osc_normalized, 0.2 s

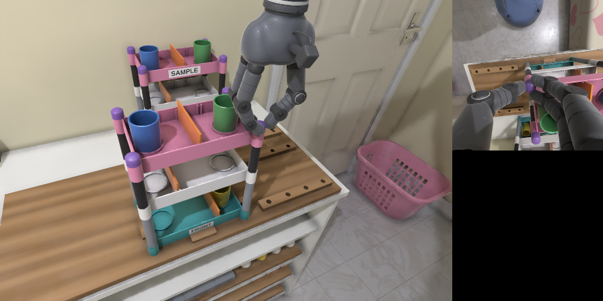R 590 -233 308, 0 3 -100, 52 85 2, 6, tips 0 -14 176, 15 14 177, -15 15 178. Base. Camera 383 116 577, 48 -58 -66, -74 -67 6

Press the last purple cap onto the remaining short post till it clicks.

[-0.002, 0.001, -0.026, 0.000, 0.000, 0.000, 1.00, 0.000, 0.000, 0.000, 0.000, 0.000, 0.000, 0.000, 0.000, 0.000, 0.000, 0.000, 0.000]
